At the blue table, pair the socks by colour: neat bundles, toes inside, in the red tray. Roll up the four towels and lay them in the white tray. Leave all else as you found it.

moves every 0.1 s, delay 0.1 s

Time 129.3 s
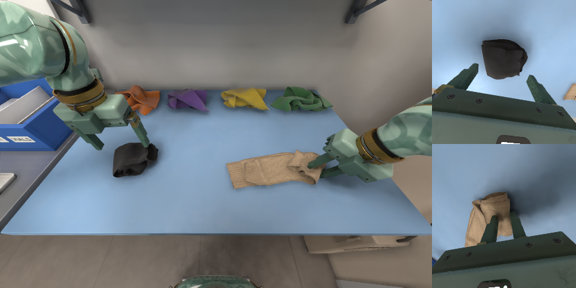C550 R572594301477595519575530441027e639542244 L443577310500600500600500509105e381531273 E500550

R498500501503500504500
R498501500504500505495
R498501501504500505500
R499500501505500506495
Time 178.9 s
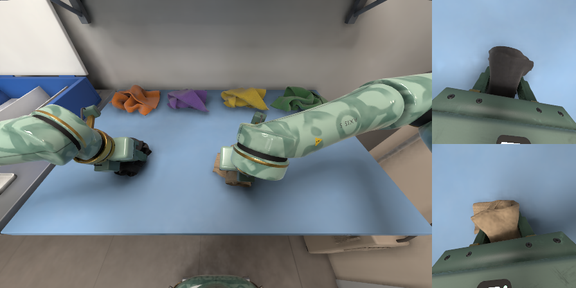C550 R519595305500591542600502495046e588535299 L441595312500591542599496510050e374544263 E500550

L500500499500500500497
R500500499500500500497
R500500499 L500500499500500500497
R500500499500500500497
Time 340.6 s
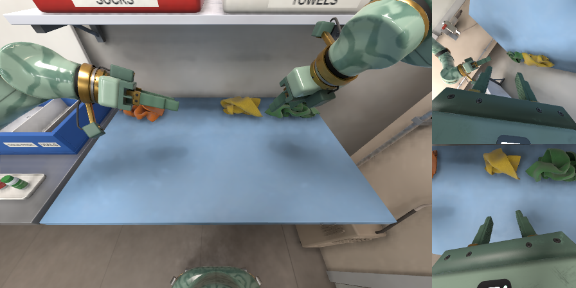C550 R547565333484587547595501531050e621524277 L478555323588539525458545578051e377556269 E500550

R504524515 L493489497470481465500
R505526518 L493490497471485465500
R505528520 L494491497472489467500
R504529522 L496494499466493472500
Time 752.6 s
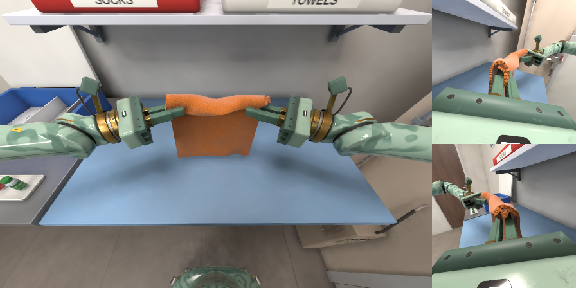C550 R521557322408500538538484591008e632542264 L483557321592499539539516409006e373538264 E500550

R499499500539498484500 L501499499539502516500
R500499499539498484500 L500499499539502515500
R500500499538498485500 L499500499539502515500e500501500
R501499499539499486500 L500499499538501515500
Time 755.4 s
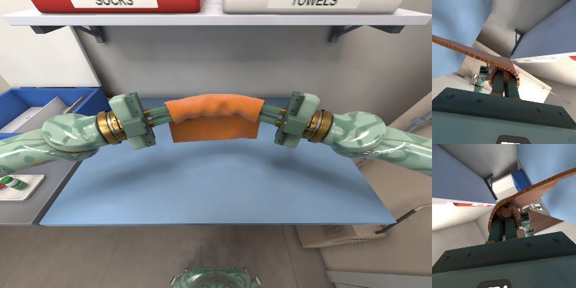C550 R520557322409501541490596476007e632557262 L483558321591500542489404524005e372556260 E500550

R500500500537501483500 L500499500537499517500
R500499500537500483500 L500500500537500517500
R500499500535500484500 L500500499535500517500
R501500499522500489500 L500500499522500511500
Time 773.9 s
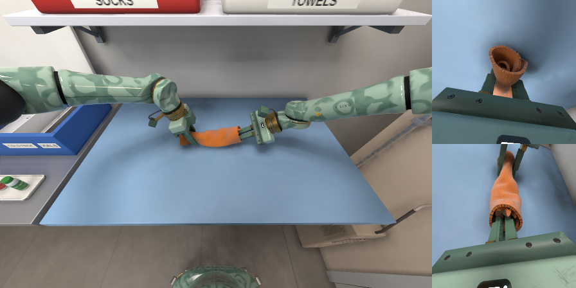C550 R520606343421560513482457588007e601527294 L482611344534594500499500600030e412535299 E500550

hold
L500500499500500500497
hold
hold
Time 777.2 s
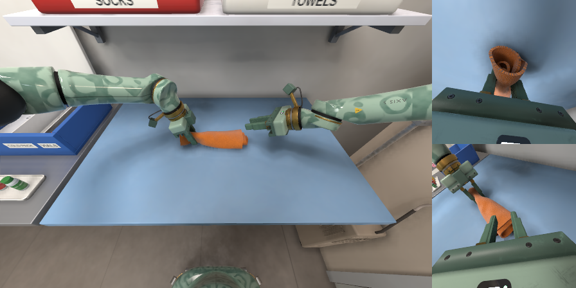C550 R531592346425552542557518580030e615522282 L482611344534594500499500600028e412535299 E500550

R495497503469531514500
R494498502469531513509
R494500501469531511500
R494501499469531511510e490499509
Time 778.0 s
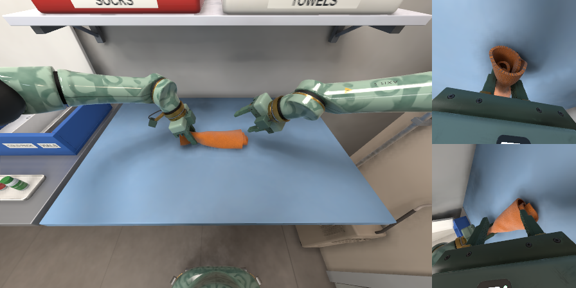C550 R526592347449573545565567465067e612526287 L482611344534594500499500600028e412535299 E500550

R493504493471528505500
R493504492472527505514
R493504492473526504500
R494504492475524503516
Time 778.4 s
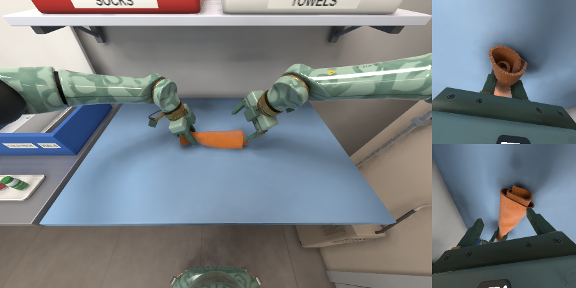C550 R523594344459586529535544417094e605525292 L482611344534594500499500600028e412535299 E500550

R494503492478521503500
R495502493482517502500
R498501496489510501500
hold
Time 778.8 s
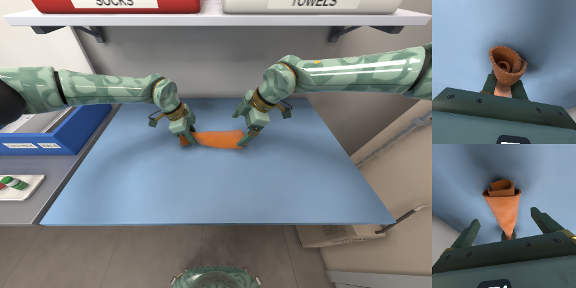C550 R521596341462592512504514401110e599526295 L482611344534594500499500600028e412535299 E500550

hold
R494512505496500500500
R489524509493500500500
R489527507493500500500
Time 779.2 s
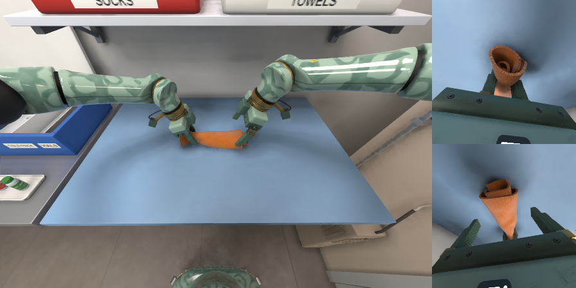C550 R520598342462592508501509400110e597528297 L482611344534594500499500600028e412535299 E500550

R492522503
R494519500498500500500e490509505
R495518500498500500500
R497512500
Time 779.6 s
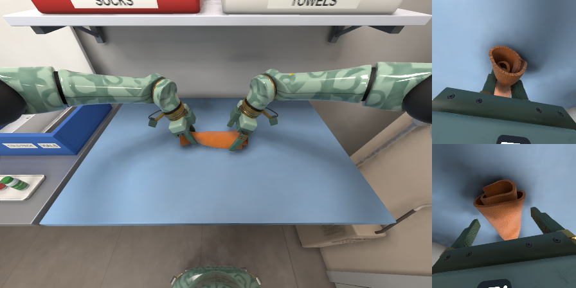C550 R516608343462593501501501400110e590534301 L482611344534594500499500600028e412535299 E500550

hold
L500499499
R500499500500500500480
hold
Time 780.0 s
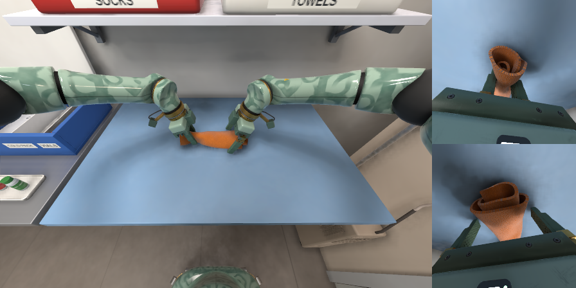C550 R515611343462593500501500400110e589536301 L482611344534594500499500600028e412535299 E500550

hold
hold
R500499499501500500481
hold
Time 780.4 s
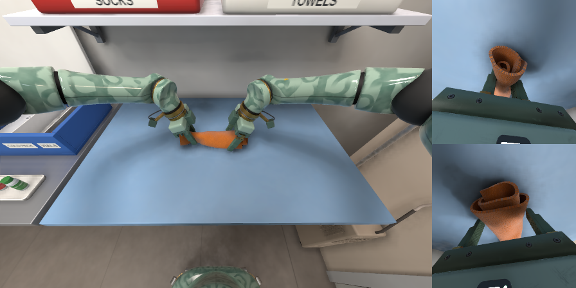C550 R515611344462593499501500400090e589536301 L482611344534594500499500600028e412535299 E500550

R500499499500500500500
hold
hold
R500500500500500500490
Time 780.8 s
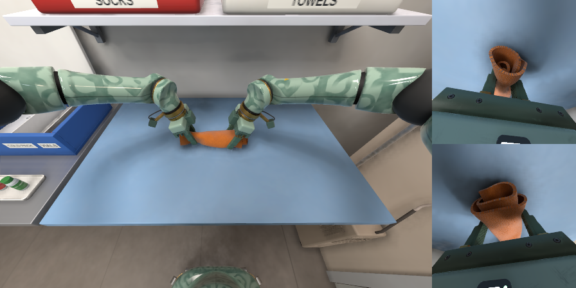C550 R515611343462593500501500400071e589536301 L482611344534594500499500600028e412535299 E500550

R500500500500500500490
R500499499500500500490
R500499499
hold
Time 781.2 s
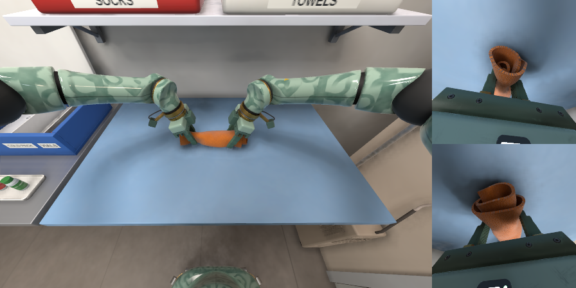C550 R515611343462593500501500400051e589536301 L482611344534594500499500600028e412535299 E500550

hold
R500500500500500500490
R500500500500500500490
R500499499500500500492
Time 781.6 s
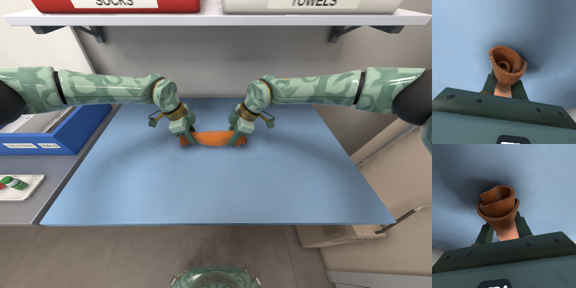C550 R515611344462593500501500400042e589536301 L482611344534594500499500600028e412535299 E500550

hold
hold
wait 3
R500500500500500500497
hold
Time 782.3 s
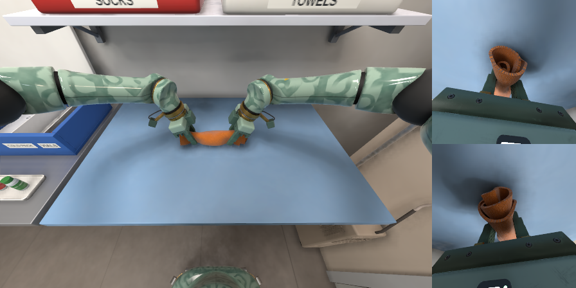C550 R515611343462593500501500400034e589536301 L482611344534594500499500600028e412535299 E500550

R500500499500500500497
hold
R501500500500500500497
hold
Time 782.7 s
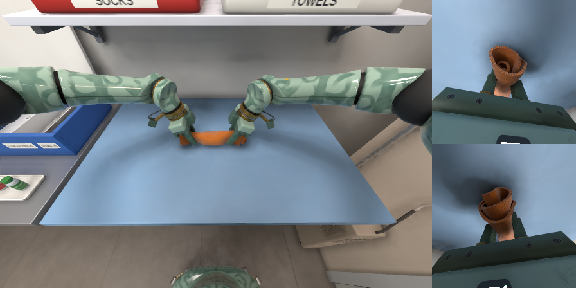C550 R515611343462592499501500400028e589536301 L482611344534594500499500600028e412535299 E500550

R500500499500500500497
hold
R500499500501500500497
hold
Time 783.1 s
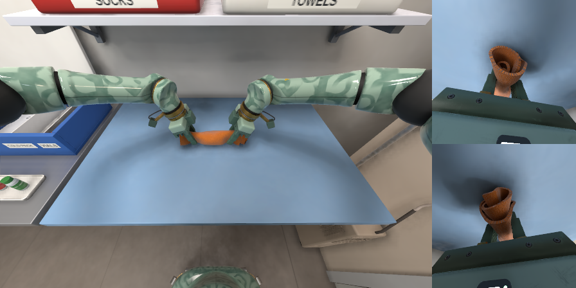C550 R515611343462592499501500400025e589536301 L482611344534594500499500600028e412535299 E500550

hold
R502491493501500499500 L502490493502500500500
R504481487503500499500 L504480487503500500500e492482494
R506474484504500499497 L505475484503500500497e494479494
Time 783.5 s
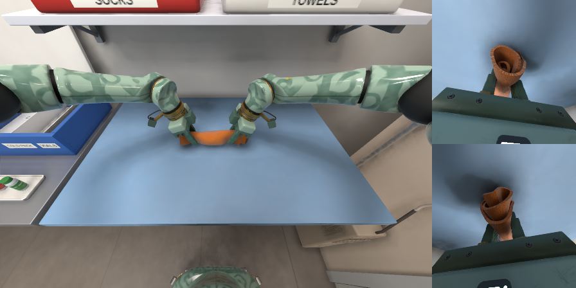C550 R516610342462593500501501400025e590535300 L482610343534594501499499600028e411534298 E500550

R507474484503500500500 L506475484503500500500
R508474485503500500500 L508474483504500500500
R510472484504500500500 L510472482504500500500
R511470483504500500500 L511471482503500500500
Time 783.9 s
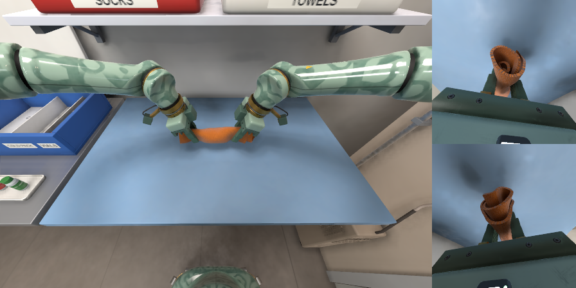C550 R519598335463593506500507400024e597527296 L486598336535594507499493600026e408525296 E500550

R512470483504500500500 L511471482503500500500
R511471484503500500500 L511471482504500501500
R511471485503500500500 L511470483504500501500
R511468489503500500500 L511468487503500500500
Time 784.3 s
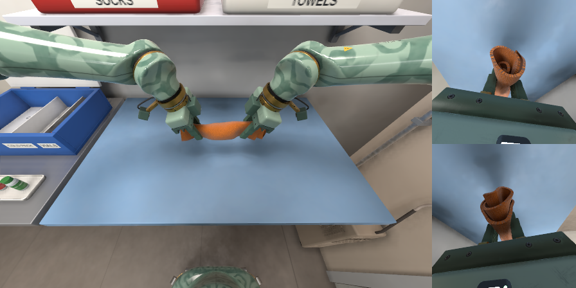C550 R523587329463592511500512401024e605519289 L490587329534593512499488599026e408517293 E500550

R511466494503500499500e510482484 L511466493503500500500
R510465496503499499500e507482485 L510466496503501500500
R510465496503499500500 L510465497503501500500
R510465497503500500500 L510465496503500500500
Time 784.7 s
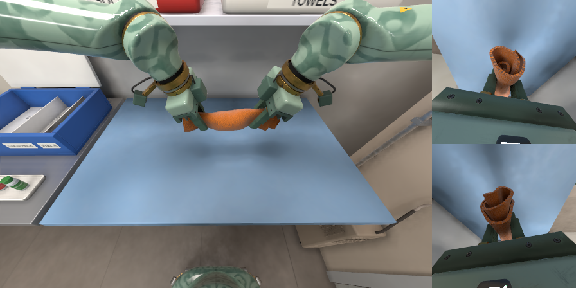C550 R528571326463592516501517402024e610512282 L495571326534592517499482598026e410509290 E500550

R509468497503500500500 L510467496503500500500
R506479498 L506479498
hold
hold
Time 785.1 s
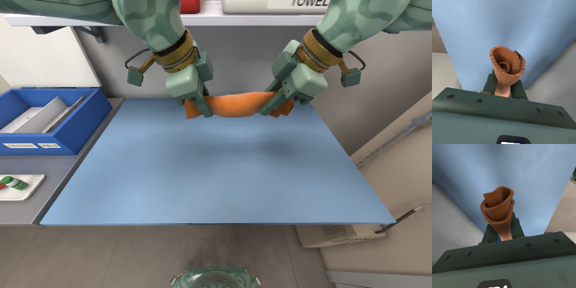C550 R532560325463591519501521402024e613509277 L498560325534592520499479598026e412503288 E500550

hold
hold
R500497498 L500497498
R500493499e500498500 L500493499e500495498
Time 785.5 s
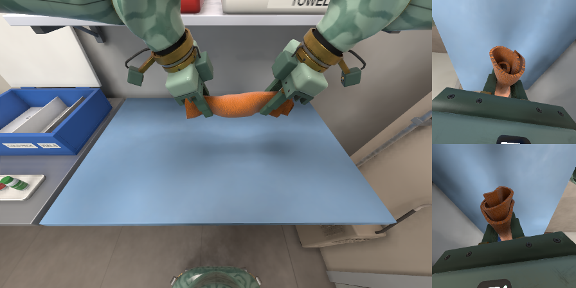C550 R532560325463591519501521402024e613509277 L498560325534592520499479598026e413503288 E500550

R500487499501500500500e500496500 L500487499501500500500e500492497
R500482498e500492499 L500482498e500489497
R500478498e499488498 L500478498e500487496
R500474499e498486498 L500474499e501485496
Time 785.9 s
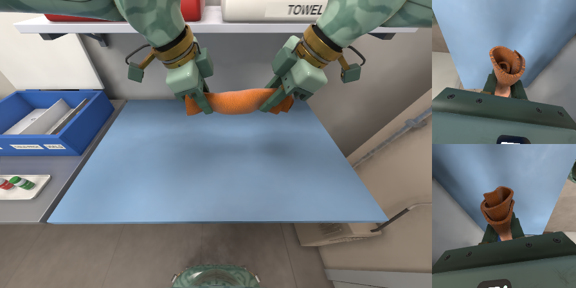C550 R531559328463591519501521402024e613512279 L498559327534592520499479598026e412505290 E500550

R500476499e498485498 L500476499e501484495
R500479499e498484497 L500478499e501483495
R500480499e498484497 L500480499e501483495
R500479500e498483497 L500479499e501483495
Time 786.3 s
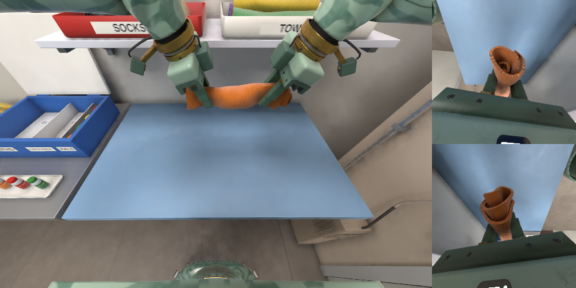C550 R531558332463591519501521402024e613514282 L498558331534592520499479598026e413507292 E500550

R500478500e498482497 L500479499e501482495
R500478499e498481496 L500478500e501481495
R500477499e498480496 L500477500e502480495
R500477499e497480497 L500477499e501480495
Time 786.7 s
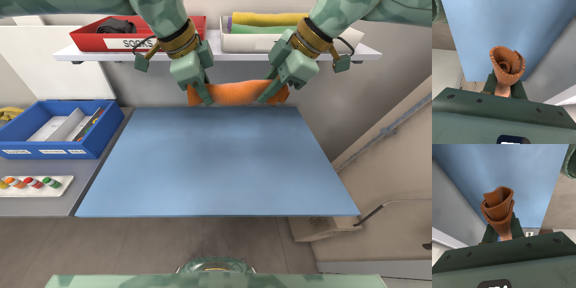C550 R531559336463591519501521402024e612516285 L498559336534592520499479598026e414509294 E500550

R500477500e497480497 L500477499e501480495
R500478500e497480497 L500477500e502480495
R500479500e498481497 L500478500e502481496
R500479499e498481497 L500479500e501482496
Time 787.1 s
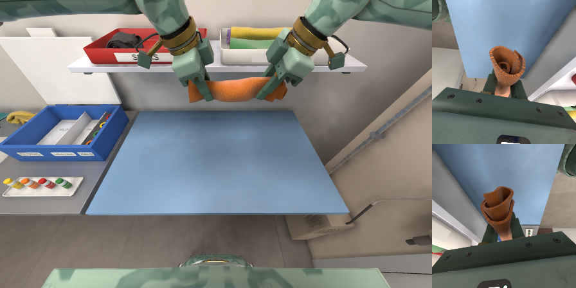C550 R531559340463591519501521402024e610517288 L498559340534592520499479598026e415510296 E500550

R500478499e498481497 L500478500e501481496
R500478500e498481498 L500478499e501481496
R500477500e497480498 L500478499e501480496
R500477500e497480498 L500478500e502480496
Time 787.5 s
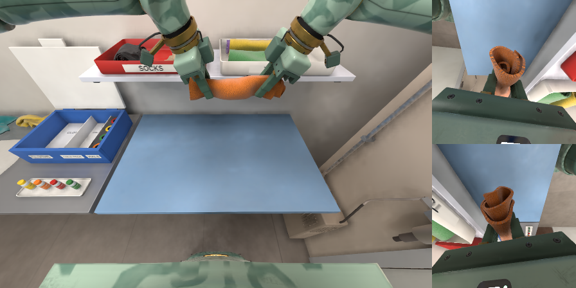C550 R531559343463591519501521402024e609519290 L498559343534592520499479598026e416511298 E500550

R500479500e498482498 L500479500e501482497
R500479500e498482498 L500478500e501482497
R500479500e498482498 L500478500e501481497
R500480499e498483499 L500480500e501482498
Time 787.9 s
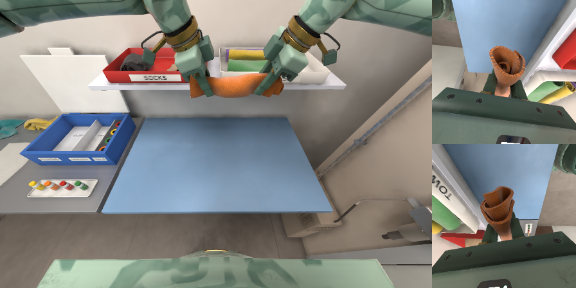C550 R531559346463591519501521402024e608519291 L498559346534592520499479598026e417511299 E500550

R500482499e498483499 L500482500e501483498
R500486500e499486499 L500486500e500486499
R500491500e499492501 L500491500e500492500
R500495500500500500500e499497501
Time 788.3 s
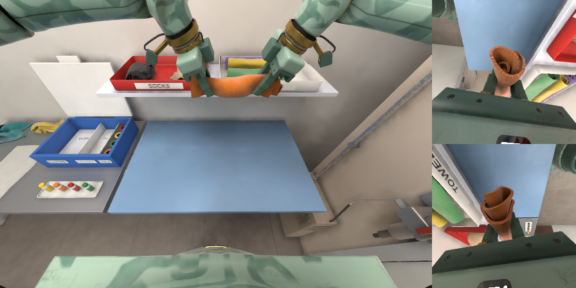C550 R531561349463591519501521402024e608522293 L498561348534592520499479598026e417514301 E500550

R500499500e498501502
hold
hold
hold
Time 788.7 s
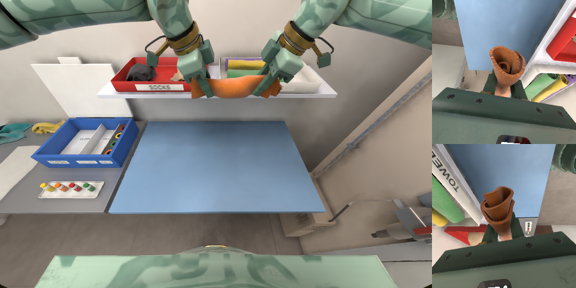C550 R531562349463591519501521402024e608522294 L498562348534592520499479598026e417514301 E500550

hold
B502498500
B506492500
L500499500499500500500 B511486500
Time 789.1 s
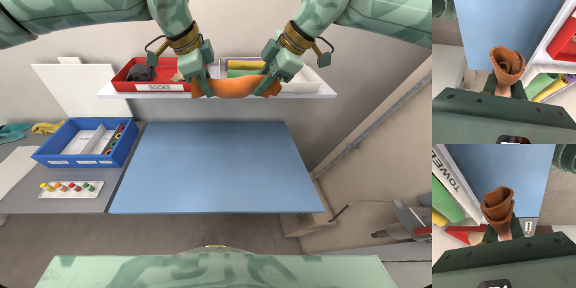C550 R531562349463591519501521402024e608522294 L498561349534592521499479598026e418514301 E500550

B516481500
B519477500
L501500501 B521474500
B523472500
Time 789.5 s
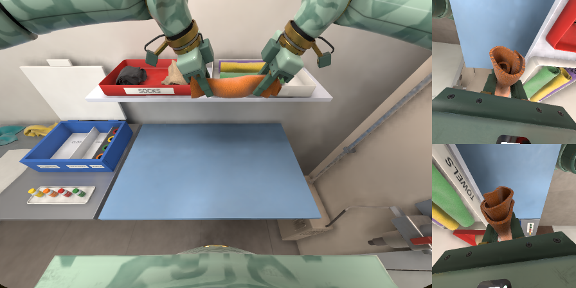C550 R531562349463591519501521402024e606522293 L498561348534592520499480598026e416514300 E500550

B524471500
B523472499
B521474499
B518478500
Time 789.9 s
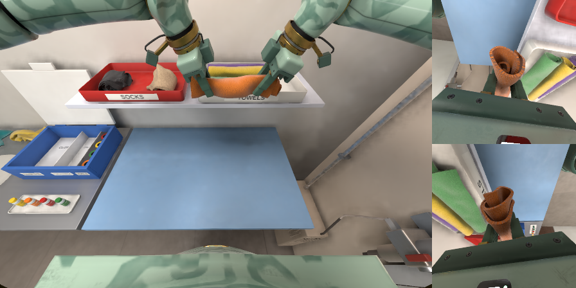C550 R531562349463591519501521402024e606522292 L498562348534592520499480598026e416514300 E500550

B514483500
B509489500
hold
hold
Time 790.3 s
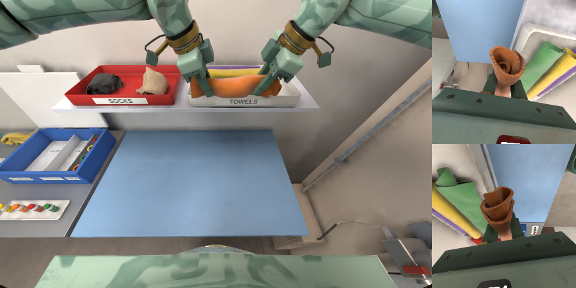C550 R531562349463591519501521402024e607522293 L498562348534592519499480598026e417514301 E500550

hold
R501498509497500500500 L502499510497500500500
R505498521494500500500 L505498522495500500500
R506499526493500500500 L506499528493500499500
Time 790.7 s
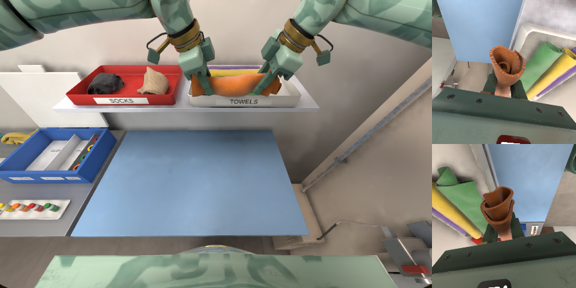C550 R532561350463591518501520402024e607522295 L499561350534592518499481598026e419514302 E500550

R505499524494500500500 L505499526493500499500
R503501519495500500500 L504501520495500500500
R503504515495500500500 L504503515496500500500
R504506514495500500500 L504506514496500500497
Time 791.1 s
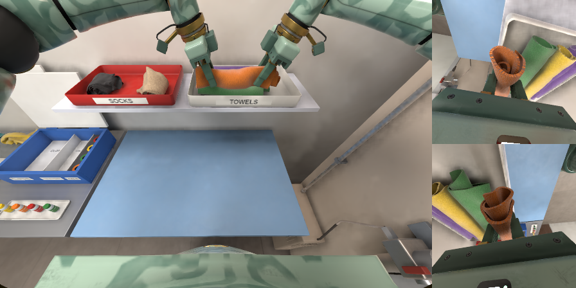C550 R534562361463592508501509400024e599521299 L501562361534594508499491600026e430517305 E500550

R503507514496500500500 L503507514496500500500
R502511509498500500500 L502511509497500500500
R500515503499500499500 L501515503
R500517500499500499500 L500516500499500500500
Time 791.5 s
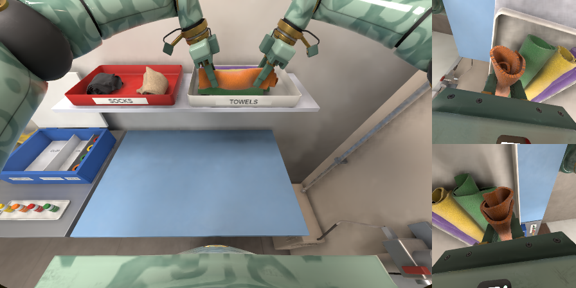C550 R535566366462593503501503400023e592523302 L502566366534594503499497600025e438520307 E500550

R500517500 L499517500
R500518501 L499518502
R500517502 L500518502
R500511501 L500511500
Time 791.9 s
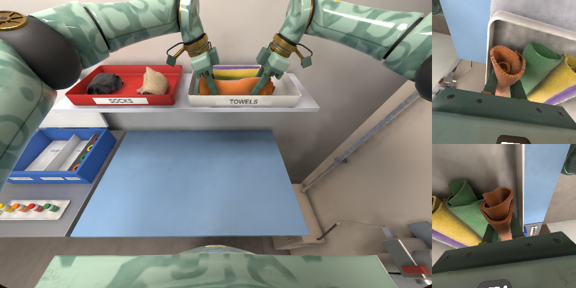C550 R535574366463593502501503400023e592527304 L502574367534594502499498600025e438524309 E500550

hold
hold
hold
R500504500499501501500 L500504501
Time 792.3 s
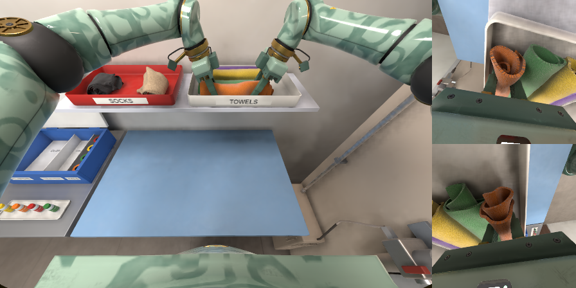C550 R535575367463593502501503400023e593528304 L502576367534594502499498600025e438526309 E500550

R500509502 L500508503499499500500
R500508506 L500507507500499500500
R500504510501500500500 L500503510501500500500
R500502507 L500501507
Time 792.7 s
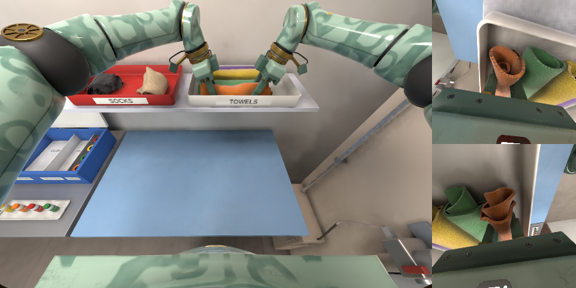C550 R535578368462592501500502400024e592530305 L502578369534594502498498600025e439527309 E500550

L500501503501500500500
R501502501
hold
R500502501500500499507 L500500500500500500506
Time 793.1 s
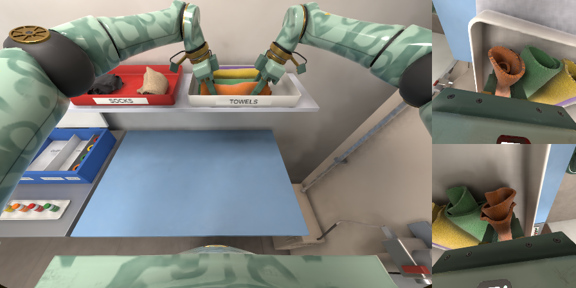C550 R535578370462592502501503400024e590530306 L502578370534594504499497600025e441528310 E500550

R500501501
R500500500500500500509 L500499500500500500505
L500498499
R500498499500500500506 L500498498500500500506
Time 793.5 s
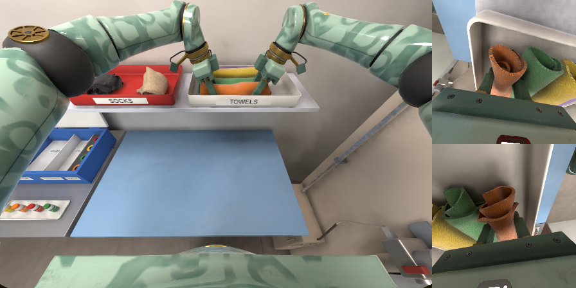C550 R535578370462593502501503400037e590530305 L502578370534594504499497600037e441528309 E500550

R500498499 L500498497
R500497499500500500504 L499497498500500500504
R500494499 L499493499
R500489499500500500503 L500489499500500500503
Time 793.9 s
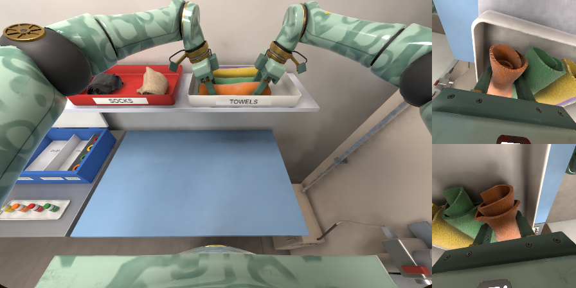C550 R535577370462593502501503400047e590530305 L502577370534594503499497600047e440527309 E500550

R500486499 L501487499
R500486499500500500503 L500486499500500500503
R499483498 L500483498
R499479498500500500503 L500479498500500500503
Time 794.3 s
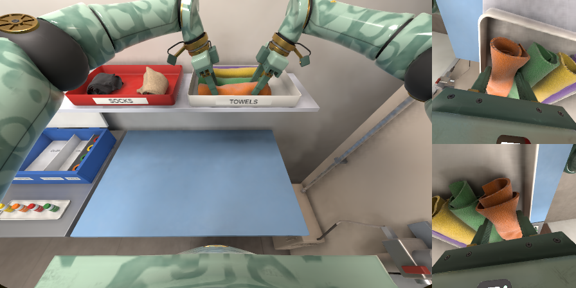C550 R535572370462593502501503400053e590527305 L502572370534594503499497600053e441525309 E500550

R500477497 L500477497
R500476496 L500476496
R500473492 L500473492
R500471490 L500472489
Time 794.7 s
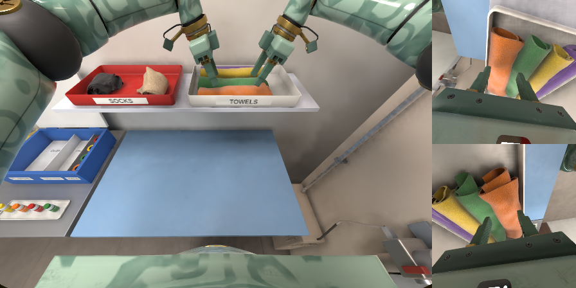C550 R535562368462593502500503400056e589523304 L502562369534594503499497600056e442520308 E500550

R500480492 L500480492
L500492496
hold
hold
